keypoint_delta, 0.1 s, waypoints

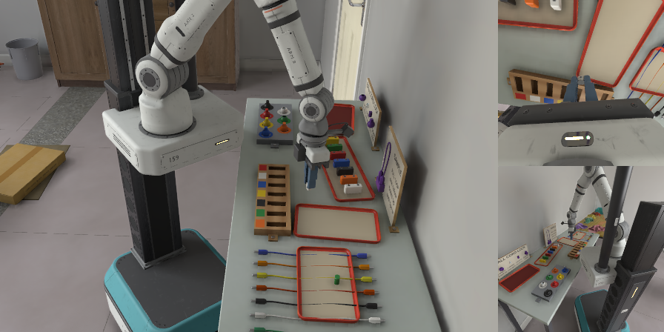R 160 755 1054, 0 100 -1, 26 -1 -96, 12. Base. Camera 846, 0 56 83, 100 0 0

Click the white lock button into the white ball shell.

R499499533503500490496501514 B499500500
